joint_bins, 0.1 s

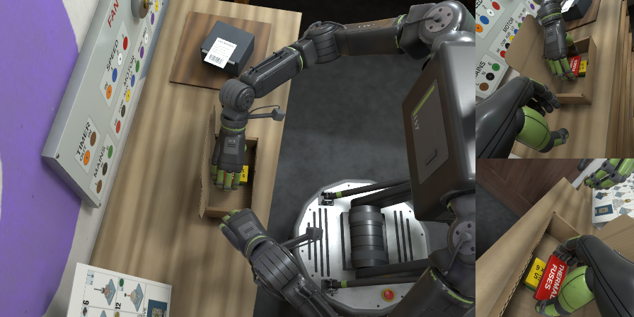R joints 45 24 -50 88 70 -73 -41, 478 -36 844, 4 -1 -100, 9 100 -1, 76, tips 15 2 125, 21 93 125, 4 94 125, -13 92 121, -27 91 108. L joints 31 39 -23 116 67 -83 -16, 441 155 939, 4 -5 -100, -52 85 -6, 34, tips 15 -22 124, 21 -71 125, 4 -72 125, -12 -72 121, -27 -74 109. Torso joints 433. Base. Camera 461 416 1973, 1 -39 -92, -100 -3 1

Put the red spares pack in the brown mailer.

128 128 128 128 128 128 128 209 128 126 128 128 130 128 128 130 128 128 130 128 128 129 127 128 128 128 128 128 128 128 92 128 128 128 128 128 128 128 128 128 128 128 128 128 128 128 128 128 128 128
